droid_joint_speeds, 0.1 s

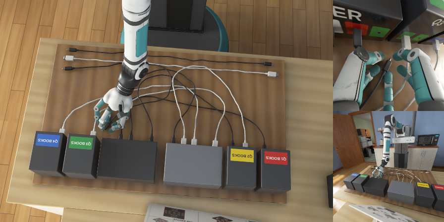R joints 13 71 94 27 -33 99, 685 -206 40, 60 -39 -70, -70 -68 -22, 37, tips 0 -27 147, 26 -8 146, 16 22 146, -15 21 146, -25 -8 146. Torso joints 852. Base. Camera 1075 31 1412, -31 -2 -95, -7 100 0

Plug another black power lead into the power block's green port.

[0.01, 0.02, -0.02, -0.01, 0.01, 0.00, 0.75, 0.000, 0.000, 0.000, 0.000, 0.000, 0.000, 0.000, 0.000, 0.000, 0.000, 0.000, 0.000, -0.010, 0.001, 0.001, 0.000, 0.000, 0.000, 0.00]
